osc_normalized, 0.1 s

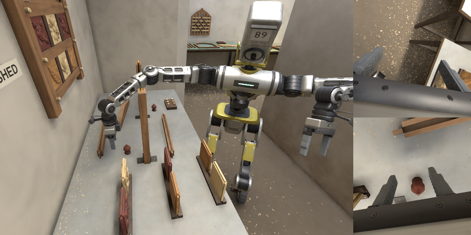R 440 -592 83, 0 -1 -100, -86 -51 0, 62. L 409 259 253, 42 -1 -91, 58 -76 28, 110. Base. Camera 1040 -75 695, -81 -25 -53, -31 95 3

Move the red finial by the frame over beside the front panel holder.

[-0.048, 0.084, 0.001, -0.005, 0.010, 0.094, -0.13, 0.000, 0.000, 0.000, 0.000, 0.000, 0.000, -1.00, 0.000, 0.000, 0.000]
